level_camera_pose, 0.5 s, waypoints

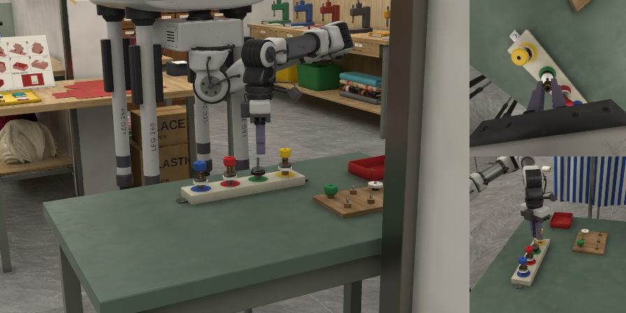R 52 397 1501, 1 100 0, -3 0 -100, 15. Base. Camera 500, -1 27 96, 100 3 0
R513599625501600500497500400015 B500500500

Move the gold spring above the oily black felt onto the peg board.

R557602606500600500497500400009
